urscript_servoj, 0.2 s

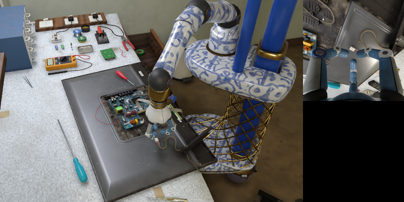R joints -80 62 12 56 -12 63 -48, 106 614 826, 0 -1 -100, -76 65 -1, 19, tips 0 -20 132, 14 8 131, -14 8 131. Torso joints 509. Camera -225 1312 1634, 35 -68 -64, -88 -47 1
servoj([-1.4000, 1.0878, 0.2084, 0.9749, -0.2065, 1.1049, -0.8380])
rq_move(220)
set_thumb([0.000, -0.020, 0.132])
set_index([0.014, 0.008, 0.131])
set_middle([-0.014, 0.008, 0.131])
set_torso([0.509])

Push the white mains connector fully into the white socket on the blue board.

servoj([-1.4013, 1.0942, 0.2075, 0.9830, -0.2082, 1.0845, -0.8339])
rq_move(212)
set_thumb([0.000, -0.020, 0.133])
set_index([0.018, 0.010, 0.133])
set_middle([-0.018, 0.010, 0.133])
